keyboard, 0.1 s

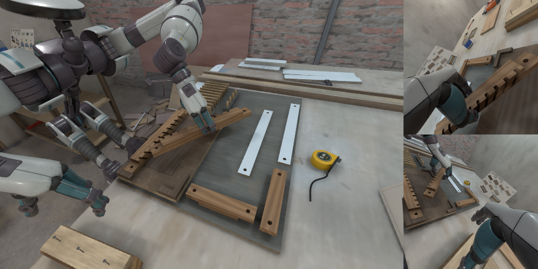R -305 336 192, 0 100 -1, 100 0 8, 119, tips 21 -14 152, 30 130 154, 6 130 155. L -27 405 521, 25 96 13, -45 0 89, 34, tips 21 -30 153, 29 -84 155, 6 -84 154. Base. Camera 525, -5 65 76, 100 8 0

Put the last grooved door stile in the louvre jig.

L> a4 s2 q4 x15
